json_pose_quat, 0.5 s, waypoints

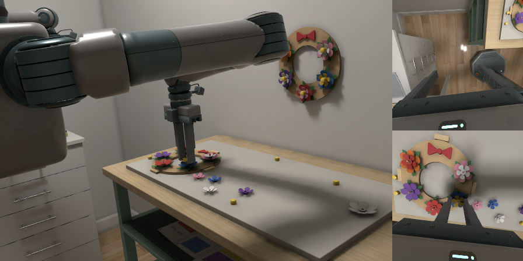R 503 -46 60, 0 0 -100, -7 -100 0, 35. L 353 475 274, 0 0 -100, 0 -100 0, 128. Base. Camera -174 -881 401, 64 73 -23, 74 -67 -9
{"right": {"position": [0.503, -0.046, 0.060], "rotation": [0.002, 0.999, -0.037, 0.000], "gripper": 0.035}, "left": {"position": [0.353, 0.475, 0.274], "rotation": [0.001, 1.000, 0.000, -0.001], "gripper": 0.128}, "base": [0.000, 0.000, 0.000]}

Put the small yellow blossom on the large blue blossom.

{"right": {"rotation": [-0.001, 0.999, -0.037, 0.001]}}
